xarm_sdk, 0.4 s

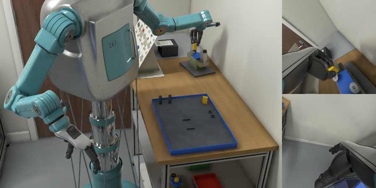R 287 -483 1093, 0 0 -100, 100 0 0, 96, tips 15 -12 123, 21 106 124, 4 106 125. L 151 762 1010, -1 4 -100, 79 -61 -3, 21, tips 15 -29 125, 24 -64 126, 7 -66 125. Base. Camera 910 -1150 1888, -44 73 -52, 86 51 -1
right.set_servo_cartesian([287.1, -482.7, 1092.8, -180.0, -0.1, 90.0])
right.set_gripper_position(850)
right.move_thumb(15.0, -12.0, 123.1)
right.move_index(21.2, 105.6, 124.3)
right.move_middle(4.0, 106.3, 125.3)
left.set_servo_cartesian([151.3, 762.2, 1010.5, -178.0, -1.7, 52.4])
left.set_gripper_position(183)
left.move_thumb(15.3, -29.4, 124.6)
left.move_index(24.2, -64.3, 125.8)
left.move_middle(6.6, -65.8, 125.0)
base.move(0.0, 0.0, 0.0)

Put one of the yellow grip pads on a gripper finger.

right.set_servo_cartesian([286.7, -482.1, 1093.3, -180.0, 0.0, 90.0])
left.set_servo_cartesian([187.7, 736.2, 1031.0, -178.3, -1.6, 31.4])
left.set_gripper_position(188)
left.move_thumb(15.2, -29.8, 124.7)
left.move_index(24.2, -64.5, 125.8)
left.move_middle(6.4, -65.7, 125.9)
